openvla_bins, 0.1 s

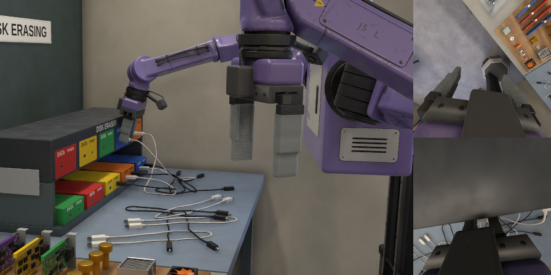R -245 -1 1678, -27 94 20, 19 -15 97, 28. L 69 26 687, -2 99 16, -43 -15 89, 94. Base. Camera 1292, 2 -99 -16

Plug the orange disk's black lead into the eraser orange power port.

134 118 132 128 139 130 75 128 128 128 128 128 128 255 128 128 128
